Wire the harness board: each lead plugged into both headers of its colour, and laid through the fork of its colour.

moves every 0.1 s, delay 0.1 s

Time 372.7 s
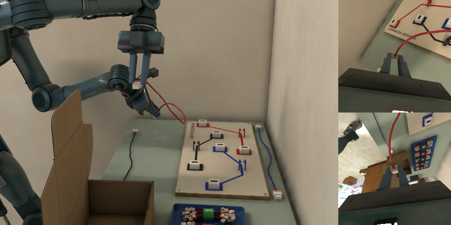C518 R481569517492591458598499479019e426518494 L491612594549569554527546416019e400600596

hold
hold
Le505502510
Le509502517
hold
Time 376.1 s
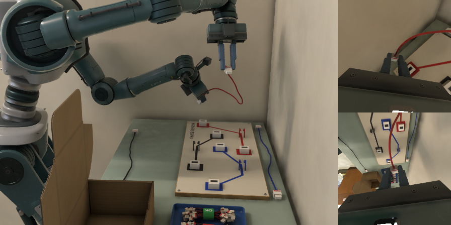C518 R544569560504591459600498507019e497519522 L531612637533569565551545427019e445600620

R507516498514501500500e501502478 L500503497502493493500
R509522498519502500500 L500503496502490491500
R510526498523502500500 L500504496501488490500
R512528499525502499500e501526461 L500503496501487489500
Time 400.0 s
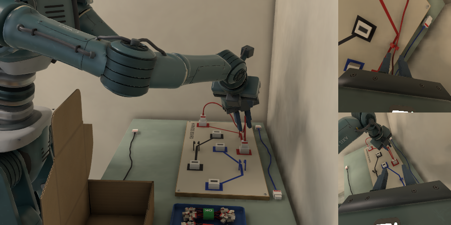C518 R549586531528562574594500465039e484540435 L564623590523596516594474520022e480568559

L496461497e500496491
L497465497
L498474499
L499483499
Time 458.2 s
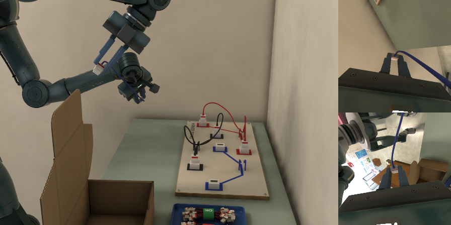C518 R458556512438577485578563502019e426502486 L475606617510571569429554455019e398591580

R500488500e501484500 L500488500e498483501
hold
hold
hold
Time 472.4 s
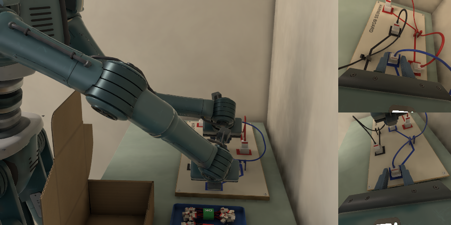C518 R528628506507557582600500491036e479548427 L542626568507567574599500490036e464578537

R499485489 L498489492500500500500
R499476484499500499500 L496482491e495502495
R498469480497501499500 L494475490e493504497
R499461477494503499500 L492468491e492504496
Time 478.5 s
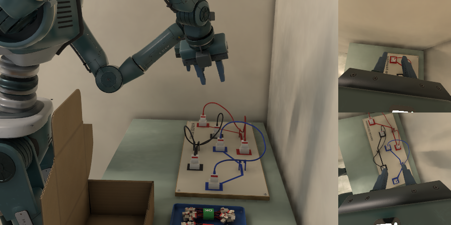C518 R529569525527585545596479481039e476477454 L524582624516581557598496479039e454581587

R503497501e500503498 L496497498493497505500
R506498500499501499500e501503499 L496495496495498504500
R505499500e502503499 L498496496497499502500
Re502504498 L499498499
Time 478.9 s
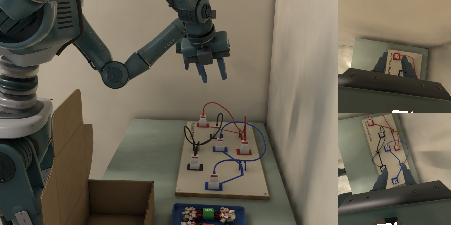C518 R530568526528585544596478481039e476478453 L523580624508586550599500484039e459578586

R501500500
hold
L500500500
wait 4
R500499499
hold
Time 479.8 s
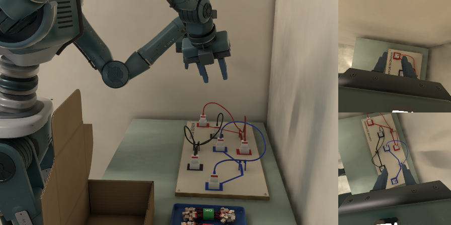C518 R531568526528585544596478481039e476479452 L523580624508587549599500484039e459578586

hold
hold
R504506501500502499500e503502504
R509512502500504497496e506502510
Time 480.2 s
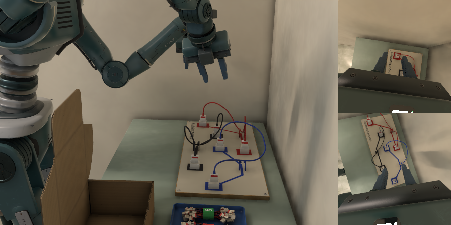C518 R531568526528585544596478481039e476479452 L523580623508587549599500484039e459578586

R513518503500506495500e509500519
R514521504500507495500e511503520
R514522504501508495497e513509516
R517527505501509495500e516527504
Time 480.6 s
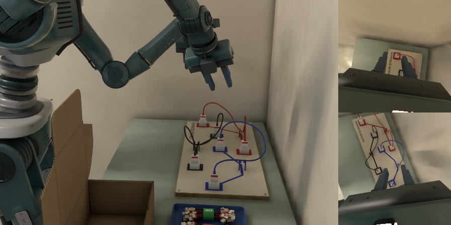C518 R535575527536583542593473474035e480480458 L523580624508587549599500484039e459578586

R522534505501511495500e519552490
R527541505502514497500e519568488
R528545504503515501500e516569496
R526546505503514504500e512560507
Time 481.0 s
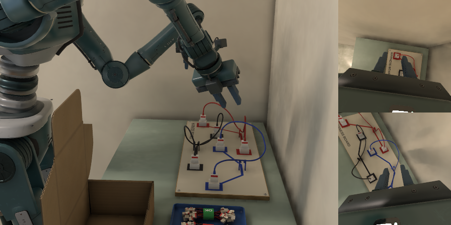C518 R543589530547580537586468460032e487499457 L523580623508587549599500484039e459578586

R525547506503514506497e511548519
R525547507503514505495e510541530
R526545507502513503500
R524542507501512501494
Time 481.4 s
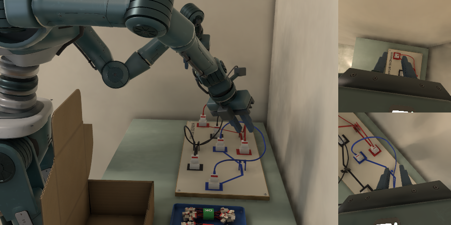C518 R554608532548582531578476442027e492520464 L523580623508587549599500484039e459578586

R521536506501509500500
R517529506501506500500
R514521505
R510515504
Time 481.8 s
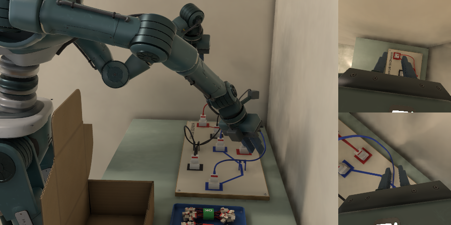C518 R563624535551582526570478432021e493534477 L523580623508587549599500484039e459578586

R507509502
R504505502500500500479
hold
R500501500
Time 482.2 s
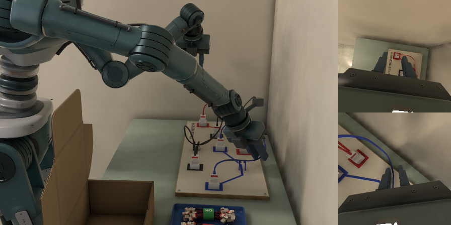C518 R566628537551582525570478432017e491539482 L523580623508587549599500484039e459578586

hold
hold
hold
R500498500
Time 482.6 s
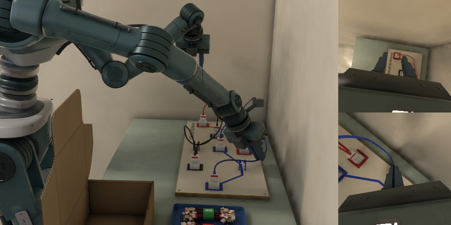C518 R566628537551582525570478432002e491540482 L523580623508587549599500484039e459578586

R500494500
R499488499499498500500
R497481498498497501500
R495474497496495501500
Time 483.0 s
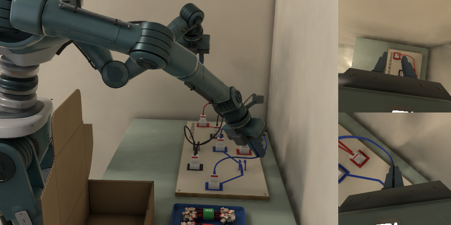C518 R566625537550583525571477433002e492538481 L523580624508587549599500484039e459577586

R493468496494492502500e504470486
R491467494492488503500e503469486
R489470492491485504500e501473485
R487479491490483504500
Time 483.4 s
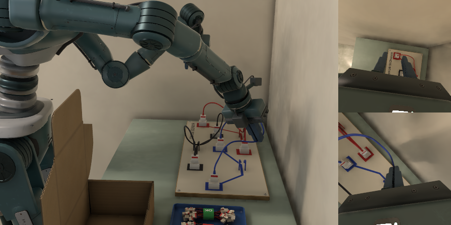C518 R562612534545586523580474445002e494526475 L523580624508587549599500484039e459578586

R485492489488481504500
R484506489487480504500
R485518488487480504500
R487525489488482504500
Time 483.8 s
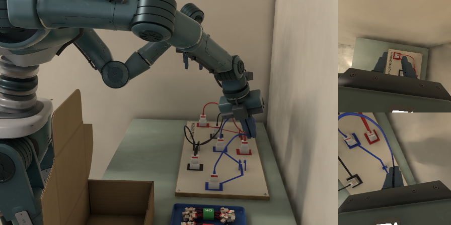C518 R556610529534592519592471474002e493521471 L523580624508587549599500484039e459578586

R488527491490485503500
R491523493492488502500
R494517495495492501500
R497509497497496501500
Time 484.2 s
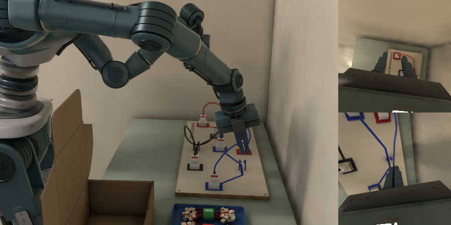C518 R552620526527596512596473497002e493526473 L523580624508587549599500484039e459578586

R499504499
R500501500
R500500500500500500500
R500500500
hold
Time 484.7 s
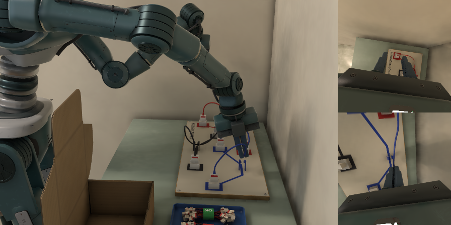C518 R551622525526596511597474500002e493528474 L523580624508587549599500484039e459578586

hold
R500503502500497500500
R500507503500494500500
R501512504500492499500
R501516504500492499500
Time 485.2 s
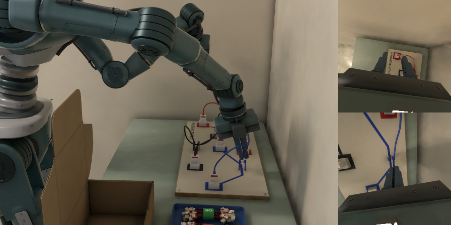C518 R552624526525596512596474505002e493529474 L523580624508587549599500484039e459578586

R500517502500494500500
R500516501
R500512500
R500509500
